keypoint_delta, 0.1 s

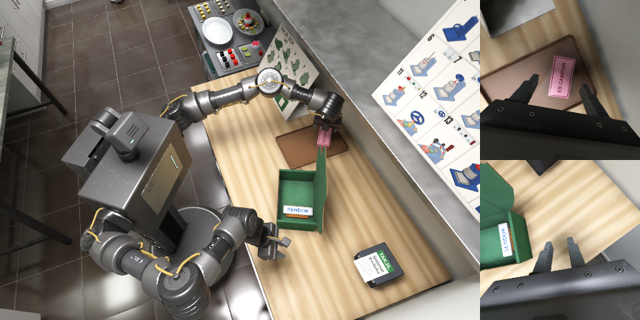R 55 1030 279, 48 88 -6, -13 0 -99, 29. L 297 1078 840, 10 94 32, 95 1 -32, 80. Base. Camera 1183, -7 84 54, 100 9 0

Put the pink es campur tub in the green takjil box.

R499500500 L509506502499499506496499499
